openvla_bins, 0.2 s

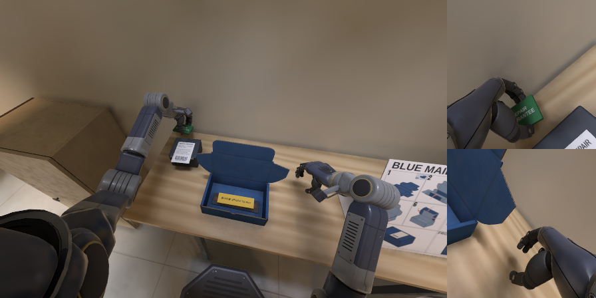R 294 122 614, -3 55 84, -23 -82 53, 45, tips 15 17 125, 23 77 125, 6 77 125, -10 40 66, -22 39 60. L -183 -104 809, 0 66 75, -31 72 -63, 50, tips 15 -12 124, 24 -77 125, 7 -77 125, -10 -41 56, -22 -41 51. Base. Camera 630, 0 -66 -75

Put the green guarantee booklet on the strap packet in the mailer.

128 128 128 128 128 128 119 128 128 128 128 128 128 128 128 128 128 128 128 128 128 128 126 128 110 128 128 128 92 128 126 128 128 129 128 128 129 128 128 128 128 128 128 128 128 128 128
